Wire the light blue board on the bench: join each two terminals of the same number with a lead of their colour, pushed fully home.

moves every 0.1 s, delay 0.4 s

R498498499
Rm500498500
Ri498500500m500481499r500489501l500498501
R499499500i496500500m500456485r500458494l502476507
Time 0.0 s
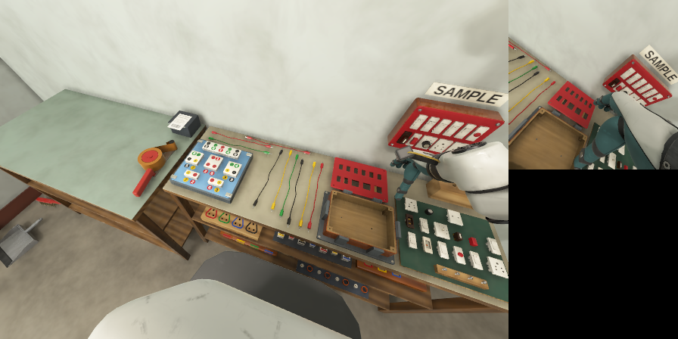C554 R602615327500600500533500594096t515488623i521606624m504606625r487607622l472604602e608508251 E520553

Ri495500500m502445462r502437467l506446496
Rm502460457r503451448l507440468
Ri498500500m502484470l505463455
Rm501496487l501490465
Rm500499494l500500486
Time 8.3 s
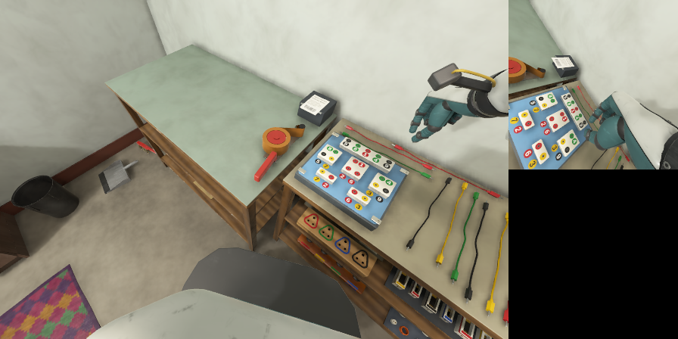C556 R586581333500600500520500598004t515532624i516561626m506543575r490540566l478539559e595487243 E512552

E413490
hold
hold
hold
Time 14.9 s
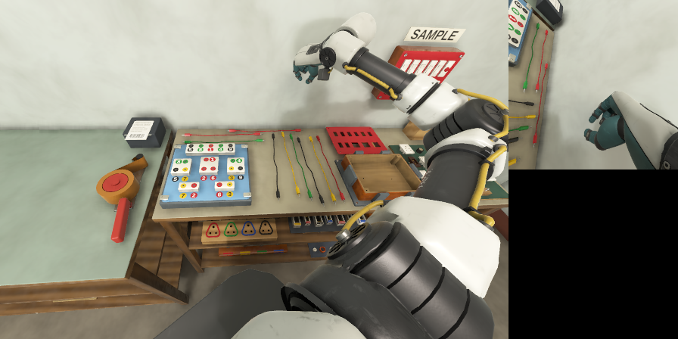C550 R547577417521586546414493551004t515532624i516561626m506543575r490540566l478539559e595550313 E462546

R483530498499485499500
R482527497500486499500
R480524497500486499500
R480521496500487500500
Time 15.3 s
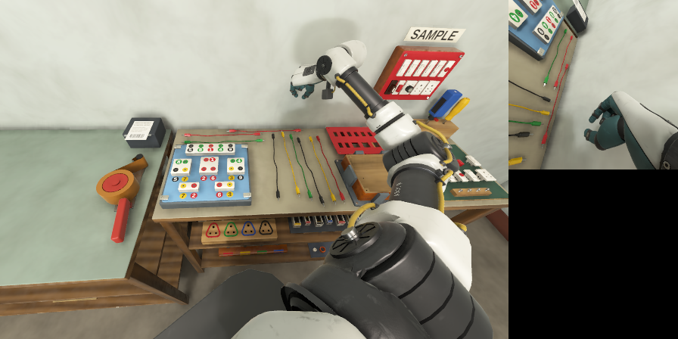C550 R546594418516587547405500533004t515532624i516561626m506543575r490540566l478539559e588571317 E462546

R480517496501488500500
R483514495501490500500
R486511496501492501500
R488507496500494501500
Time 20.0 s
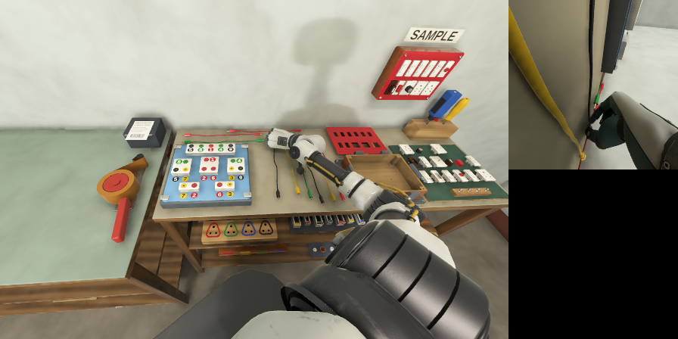C550 R528642412497553585400496499001t514535624i516559625m506543574r490540566l479539560e586600301 E462546

R499499504i500497499m500500497r500500497
Rm500500497r500500497l501501498
Rm500500497l500501498
R500498499499500500500r500501498
R500496500494500500500m500500498
R499492501487501500500l500500499
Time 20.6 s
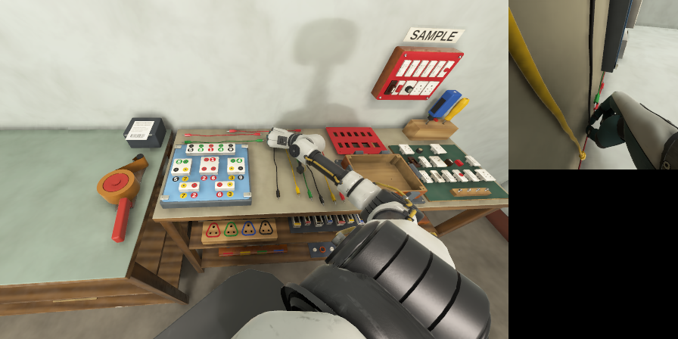C550 R528642414497553585400496499000t515539623i516556624m506544571r490540563l479539557e584600302 E462546

R499487501485501500500t501501500i500499500
R499482500489500500500m500500501
R500483499494500500500l500500501
R500489498497500500500
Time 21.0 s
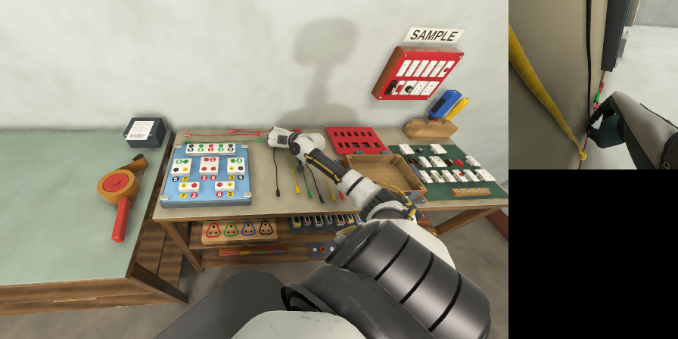C550 R528642414497556583400495499000t515539623i516556624m507544568r490541560l479540555e584599303 E462546

Rt500502500i500498500r500500501
hold
R499498499
Rt500503499i500497499
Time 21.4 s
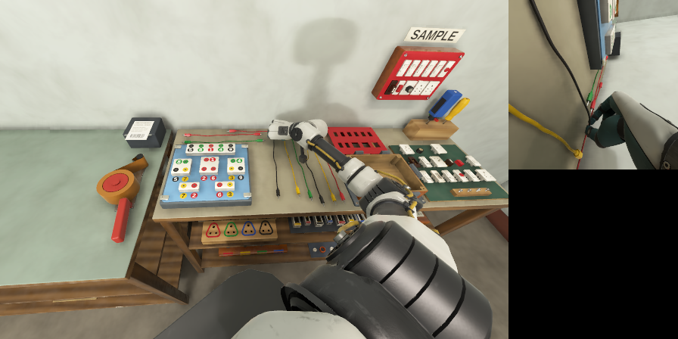C550 R528637414497569572400495501000t515538623i516556625m507544568r490541560l478540554e584595307 E462546

R499493499
R500485498
R500483498
hold
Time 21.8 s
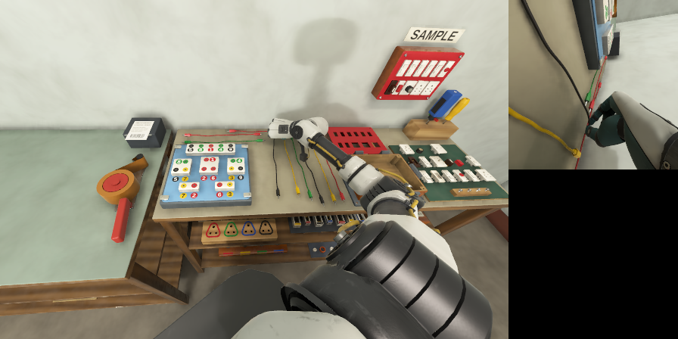C550 R528636414497570572400495501000t515539624i516556625m507544568r490541561l478540555e584595307 E462546

R499496499
hold
hold
hold
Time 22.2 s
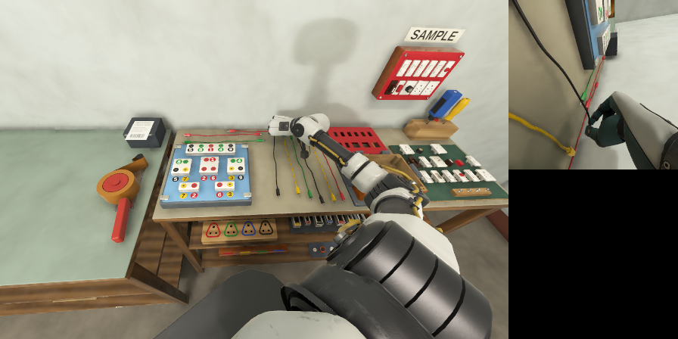C550 R528632414497570572400496501000t515539624i516555625m507544568r490541561l478540555e586592308 E462546

R496488496502499498500
R492478494505497494500
R489470493510495489500
R486468492515493484500
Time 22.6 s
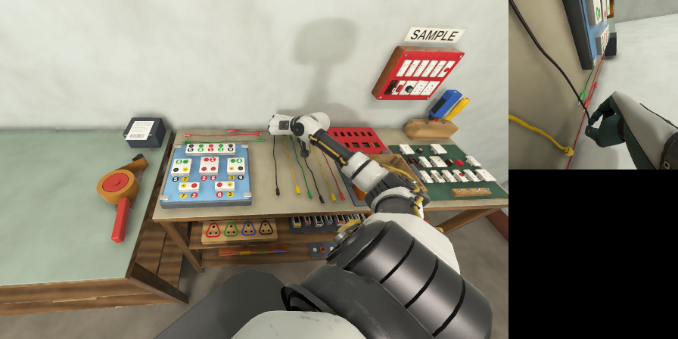C550 R528632414497570572400496501000t515539624i516555625m507544568r490541561l478540555e586592308 E462546

R483468490518491481500
R479470488519490481500
R472470484519488483500
R465471480517485487500
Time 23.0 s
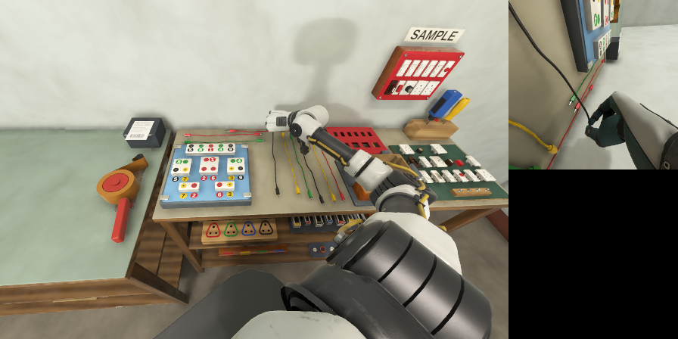C550 R525623412501562578400507495000t515539624i516555625m507544568r490541561l478540555e588589308 E462546

R456478474512481492500
R453489472506479497500
R462511479494481501500
R476531489482486502500
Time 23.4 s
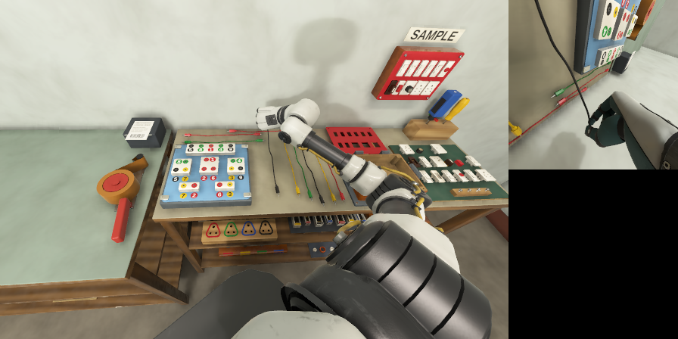C550 R515610408500539592407535486000t515539624i516555625m507544568r490541561l478540555e586592307 E462546

R483536500475491503500t500503499
R483531506472495504500t500504499i500496499
R483525509471497503500i501496499m500500499r500501499l501500499
R485522509472498502500t501505499i501495499
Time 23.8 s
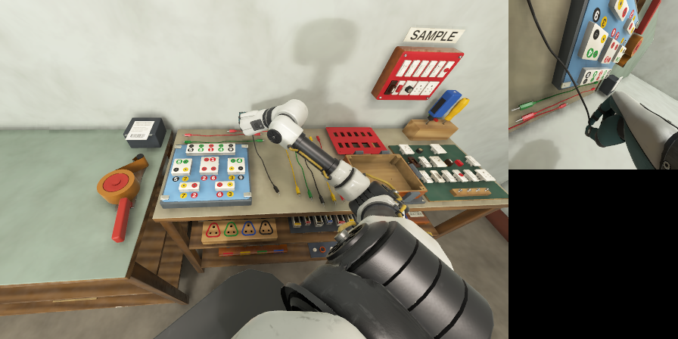C550 R498610399477538590416538462000t515539624i516555625m507544568r490541561l478540555e579600307 E462546

R489523507474500500500i501495498m500500498r499501498l500501498
R493525505477501499500i500496499
R496522502486501499500t500506498i500495498
R498517500i501495498
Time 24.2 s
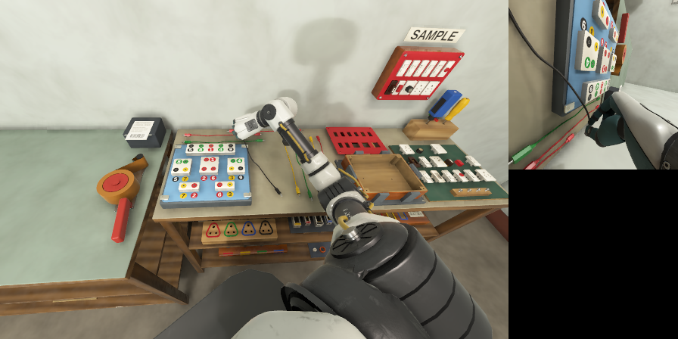C550 R491625400468568566418515445000t515539624i516555625m507544567r490542560l479540555e562605314 E462546

R500509499499500500500t501505499
R501503499t500503499i500497499m500500501l501499501
Rr500499501
Rt501504499i501496499
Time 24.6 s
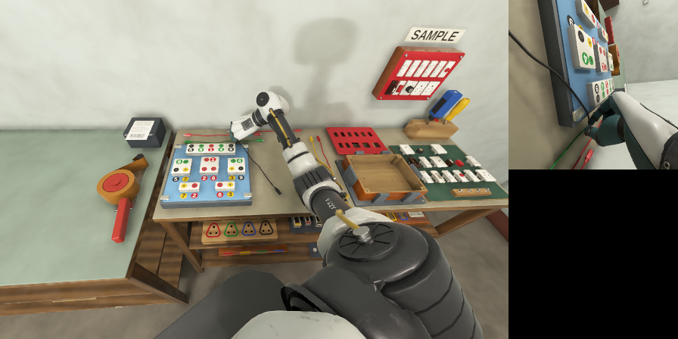C550 R488636402469583546418500443000t515539624i516555625m507544566r490542559l478541553e545603321 E462546

R500498499500500500500i501495499
hold
hold
Rt500506498
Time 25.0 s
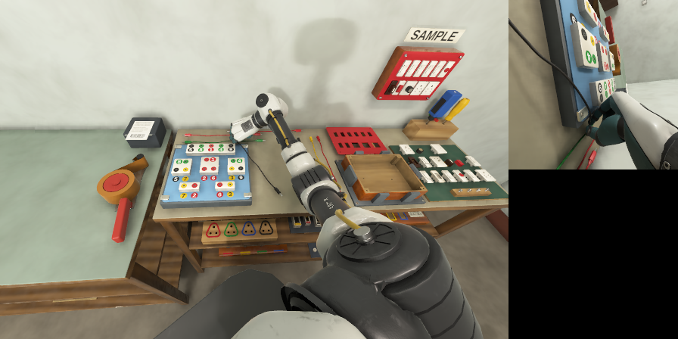C550 R488637402468583545418499443000t515539624i516555625m507544567r490541559l479540554e544602321 E462546

hold
Rt500505498
Rt500501499i500499499m500500502r500500502l500500501
Rt500496500i499504500m500501504l500500502
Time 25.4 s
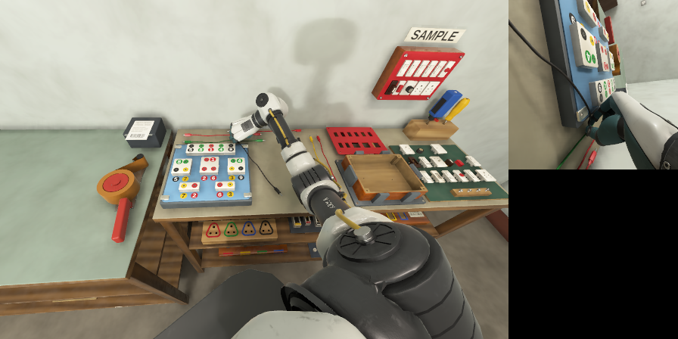C550 R488637402468584544418499443000t515539624i516554625m507544567r490541560l479540554e544602321 E462546

Rt500493500i499507500m500501504r500500502l501498503
Rm499501503r500500502l501498503
Ri499506500m499500502r500500502l501499503
R498497498i499505500r500500502
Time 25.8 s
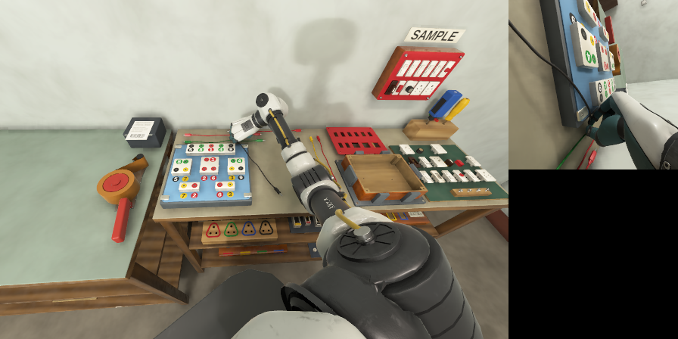C550 R488637402468584545418499443000t515539624i516555625m507544568r490541561l478540555e544602321 E462546

R497492500501500499500i499505501m500499501r500500502
R496486502m500499501r500500502l500501501
R495477506i500501501
R494476507i500499500m500499501r500499501
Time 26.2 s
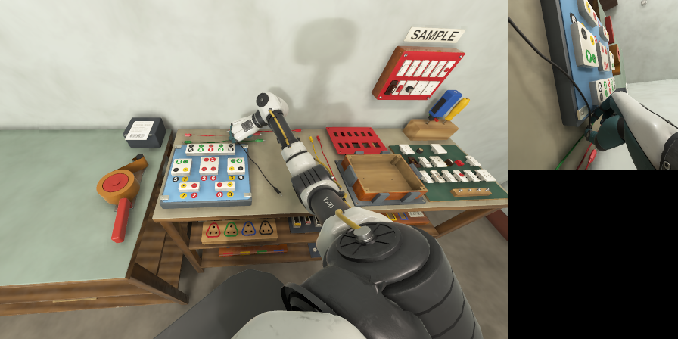C550 R488637402468584545418499443004t515533624i516559625m506545572r490541563l479538558e544602321 E462546

R496484504i500498500
R499494500
hold
hold
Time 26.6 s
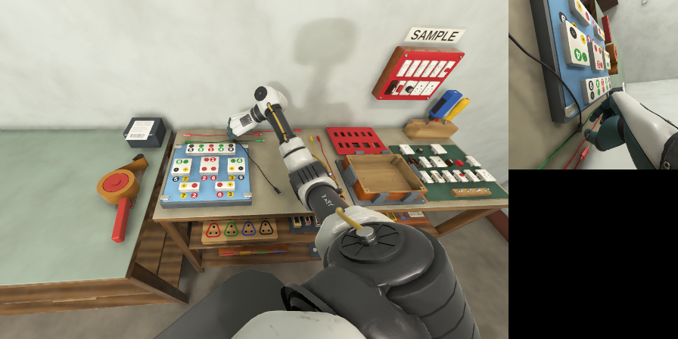C550 R486631405469583545418500443006t515532624i515563626m506544574r490541565l479539560e542600323 E462546

hold
hold
hold
R500504498498505501500
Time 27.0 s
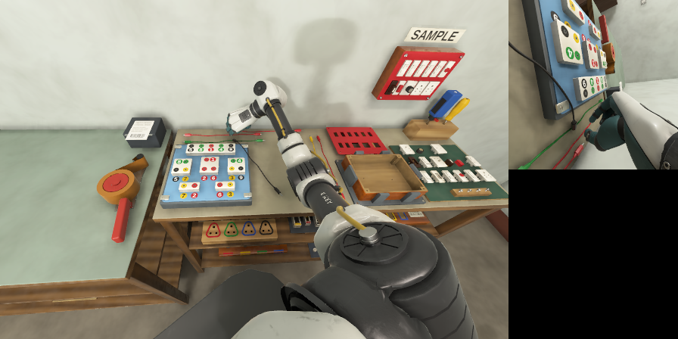C550 R486628405469584545418500443005t515532624i515561626m506543574r490540566l479539560e540598324 E462546

R501510497495510503500
R502514496494511504500
R502512497494510504500
R502511496496507502500
R501509494
R500506494
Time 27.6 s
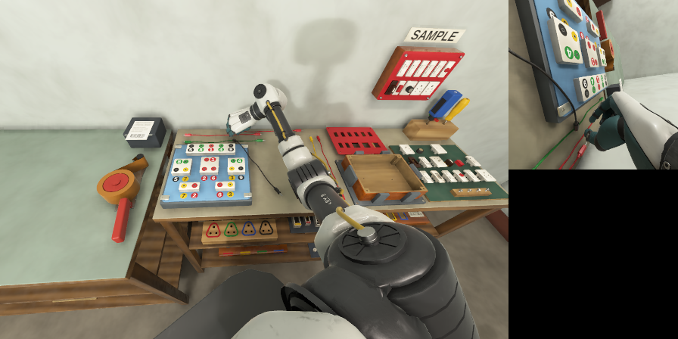C550 R486631405470585544414497449005t515532624i515561626m506543574r490540566l479539560e541600323 E462546

R500503496
hold
hold
R500498498t500503501i501493500
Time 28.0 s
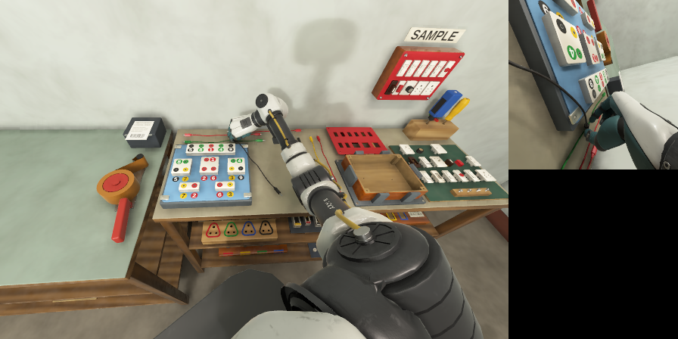C550 R487636404472586542410491458005t515532624i515561626m506543574r490540566l479539560e544603321 E462546

hold
Rt500504500i501492499
Rt500506500i501494499
Rt500503500i500497500
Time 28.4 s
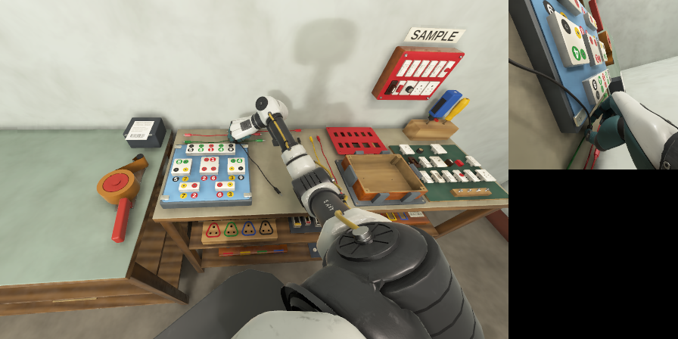C550 R487638403472586542410491458005t515532624i515561626m506543574r490540566l479539560e544604320 E462546

Rt501505498i501495498m500500499r500500499l500500499
Ri501494498m500500497r500500497l500500497
R500497499t500507498i501492498
Rm500500497r500500497l501500497
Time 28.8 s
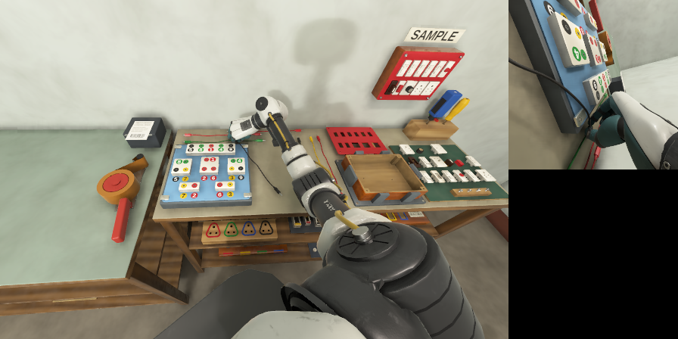C550 R487638403472586542410491458000t515535625i516554626m506543574r490540566l479539560e545604320 E462546

R500494499m500500497r500501498l501501498
R500491498t501508498m500500497r500501498
R500486498r500501498l500501499
R500484498m500500498l500500499
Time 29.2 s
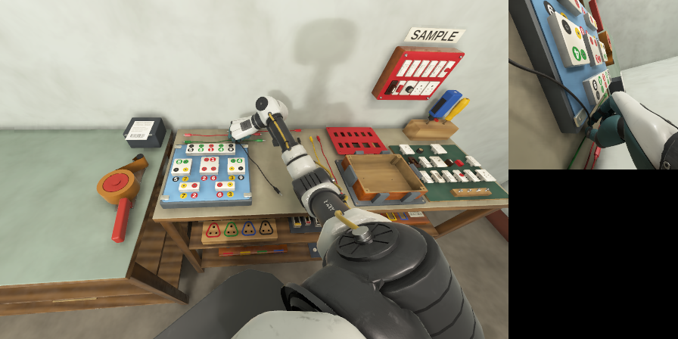C550 R487638403472586542410491458000t515536624i516553626m506543572r490540563l478539557e545604320 E462546

R500487499i501492498
hold
hold
hold
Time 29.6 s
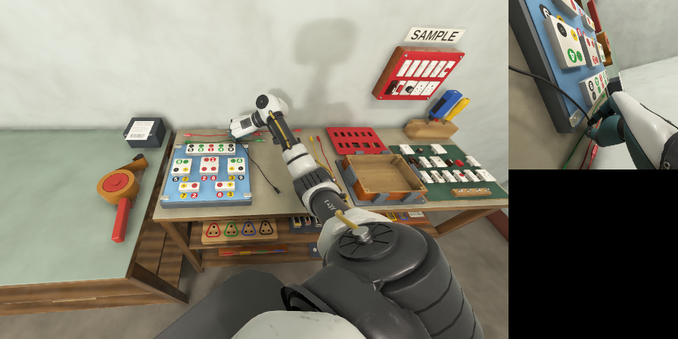C550 R487635403472586542410491458000t515536625i516553626m506543568r490541561l479540555e545603320 E462546

hold
R503488498499502505500t501510498i501492498r500501499l500500499
R506478498498505510500t501510497m500501499
R509472498495508516500r500501499
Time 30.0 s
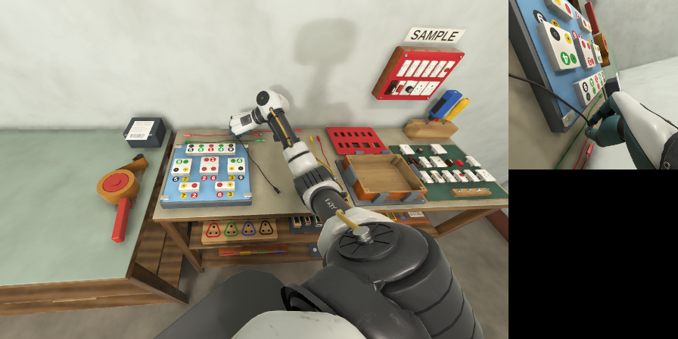C550 R487632403472586542410491458000t515536625i517552626m506543567r490541560l479540554e545602321 E462546

R509472497493510521500t501510497r500500499l500501499
R510472498491511524500
R509474498489511524500
R508473499487512523500
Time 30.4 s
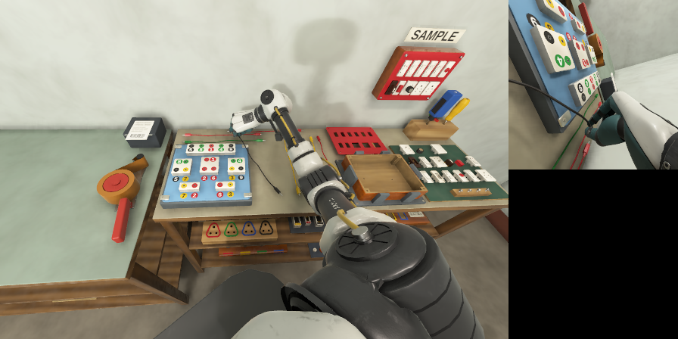C550 R488628403468585542409484461000t515536625i516552626m506544567r490542559l478540554e550602320 E462546

R508472499485511521500
R509468499482509520500
R510465499480508518500
R512459498478506515500
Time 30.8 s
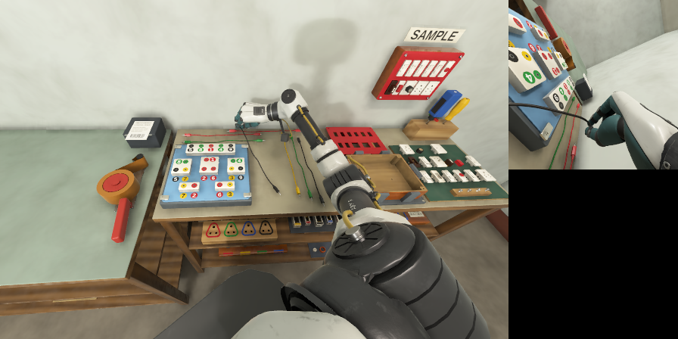C550 R491617403448576538415452479000t515537625i516553626m506544566r490542558l478541553e566597318 E462546

R514452498476503511500
R519445498475499505500
R523443497475496499500
R532445495477495492500
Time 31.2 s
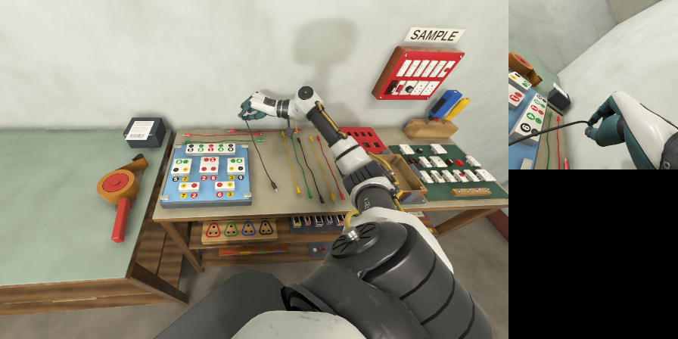C550 R495604403432568528431428507000t515537625i516553626m506544566r490542558l478541553e576591317 E462546

R540450493480495487500
R546457491484496483500
R548464489487497481500
R548471486488498480500
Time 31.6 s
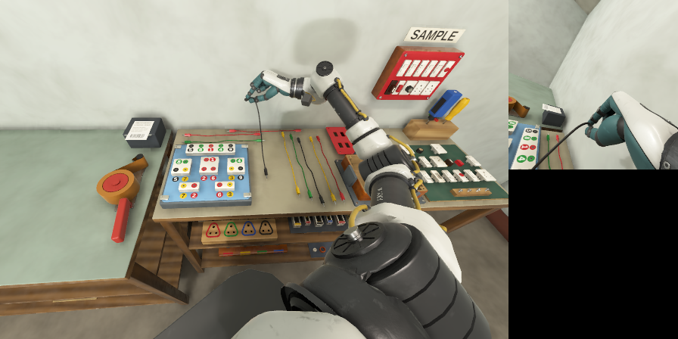C550 R502583401427568504437430533000t515537625i516553626m506544566r490542558l478541553e580579320 E462546

R541482484489499480500
R511509487489498483500
R479536492489496485500
R458550497490495488500
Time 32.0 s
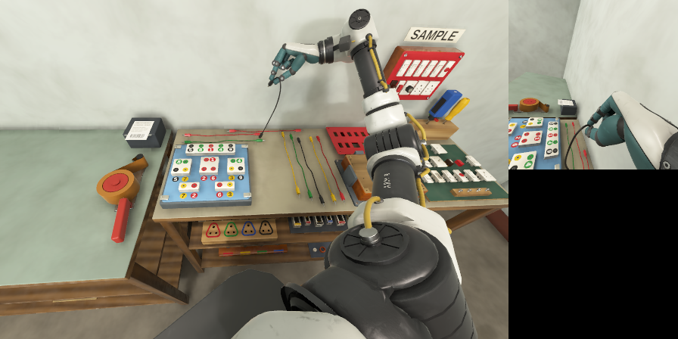C550 R521566398444581482422456543000t515537625i516553626m506544566r490542558l478541553e578569325 E462546

R453549498492495491500
R451545496493496493500
R449540495494497494500
R445532495496499495500
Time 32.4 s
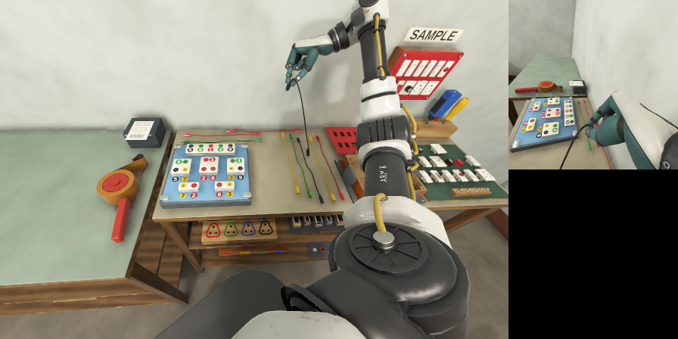C550 R528569393466588467413484546000t514537625i516553626m506544566r490542558l478541553e570568330 E462546

R442525495497500497500
R439520494498501499500
R438517494499502500500
R438515494500504501500
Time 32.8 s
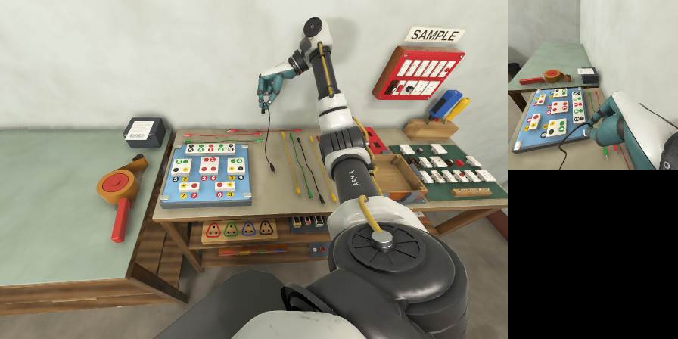C550 R509589392478587455409499542000t515537625i516553626m506544566r490542558l478541553e554579332 E462546

R437515494500504502500
R441518494500504502500
R445520494501504502500
R454522494501504501500
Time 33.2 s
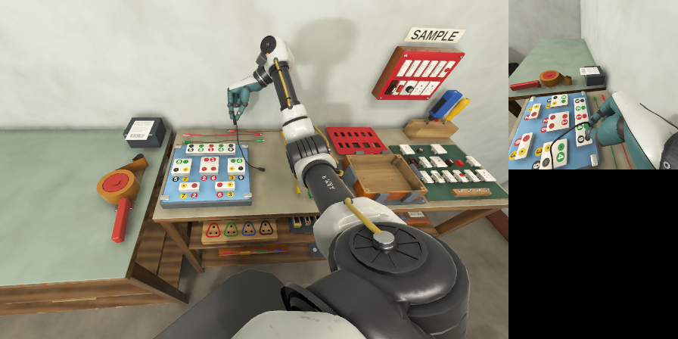C550 R484599390480585452410503543000t515537625i516553626m506544566r490542558l478541553e535586332 E462546

R464522496501504501500
R474519497
R483515497
R491507497
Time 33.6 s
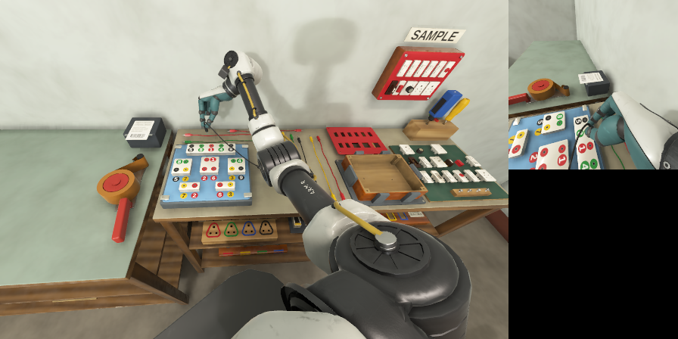C550 R459607388475585453412501548000t514537625i516553626m506544566r490542558l478541553e518589328 E462546

hold
R500498499
hold
hold
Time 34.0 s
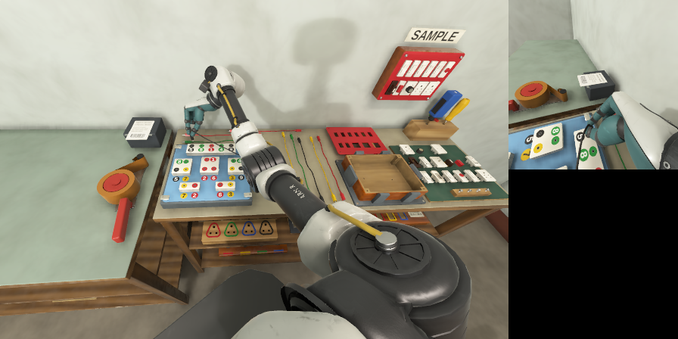C550 R447616387473585454414500551000t514537625i516553626m506544566r490542558l478541553e510590325 E462546

R500498498
hold
hold
R499501499495500498500
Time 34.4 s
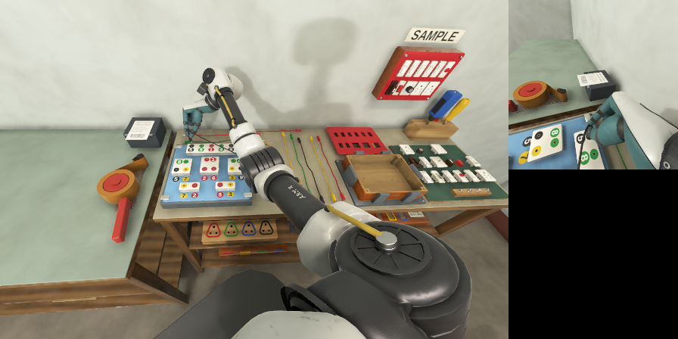C550 R446617387473585454414500551000t514537625i516553626m506544566r490542558l478541553e510591325 E462546

R498504500491500496500
R497504499493500497500
R499504498
R500504498
R501504498
hold
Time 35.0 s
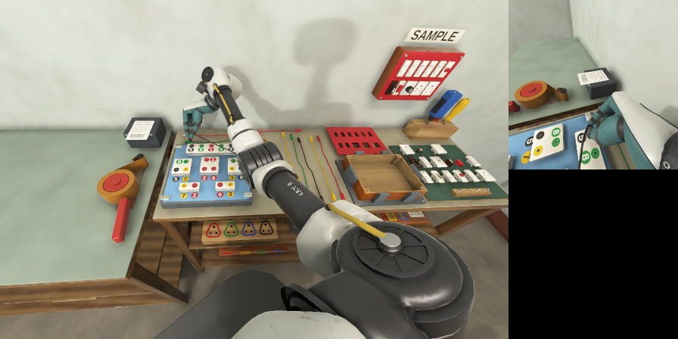C550 R446618387475582449414505551000t514537625i516553626m506544566r490542558l478541553e507586326 E462546

hold
hold
hold
R500503498i502490497m500500499
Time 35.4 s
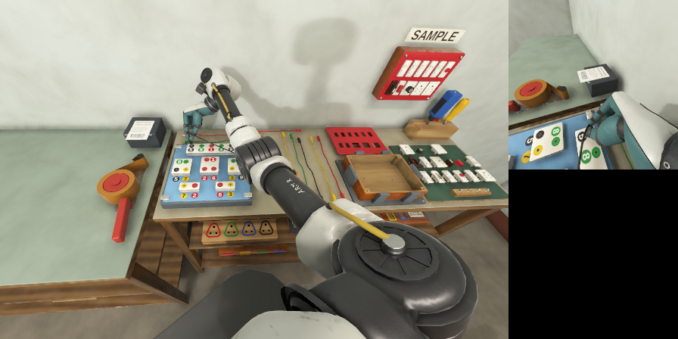C550 R446620387476581447414507551000t514537625i516553626m506544566r490542558l478541553e507584327 E462546

R499506498r500501499
R500507499
R501505500
R502506500
R501507499
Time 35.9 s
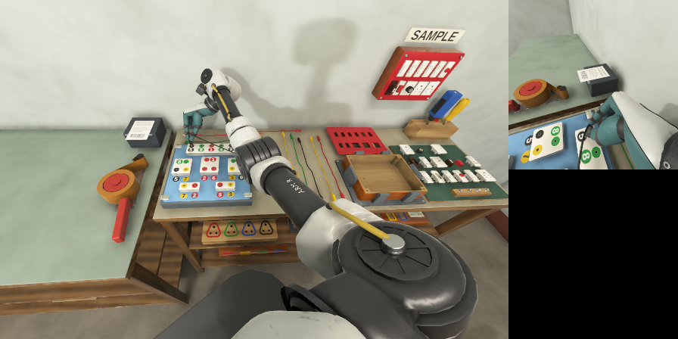C550 R446621387476581447414507551000t514537625i516553626m506544566r490542558l478541553e506584327 E462546

R501508499499500499500
R501509498
R502510498
R502512498
